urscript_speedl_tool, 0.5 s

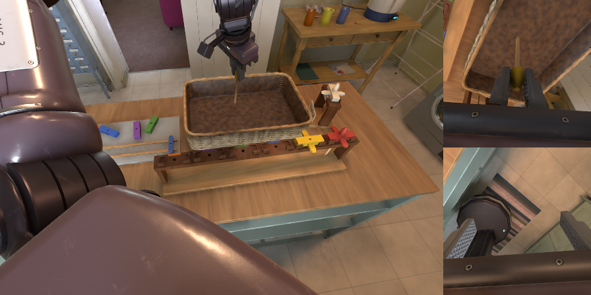R 554 367 64, 0 100 0, 80 0 -59, 110. L 47 330 499, 12 96 27, -57 -16 81, 17. Base. Head 36 54. Camera 1542, 0 81 58, 100 0 0

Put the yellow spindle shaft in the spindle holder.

speedl(in_tool([0.000, 0.002, 0.000, 0.00, 0.00, 0.00]), a=5) # right
rq_move(0) # right
speedl(in_tool([-0.146, -0.232, 0.021, 0.16, 0.12, -0.04]), a=5) # left
rq_move(255) # left
set_base([0.000, 0.000, 0.000])
set_head([0.00, 0.00])
